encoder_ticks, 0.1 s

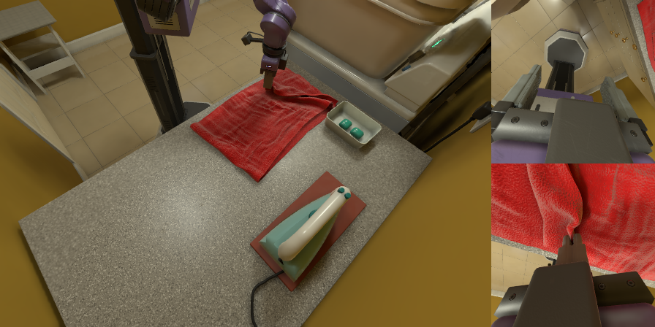R joints 154 -8 -26 117 42 -53 -14, 426 -366 47, 1 4 -100, -24 -97 -4, 4. L joints 140 13 85 87 96 122 -147, 358 -28 310, 0 0 -100, 0 -100 0, 94. Torso joints 720. Camera 351 -990 586, 2 49 -87, 100 5 5
3803,1961,1751,3384,2527,1444,1888,4,3641,2199,3013,3041,3142,3441,379,94,720

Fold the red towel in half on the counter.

3816,1901,1772,3372,2559,1396,2014,2,3641,2202,3013,3044,3142,3440,380,94,720
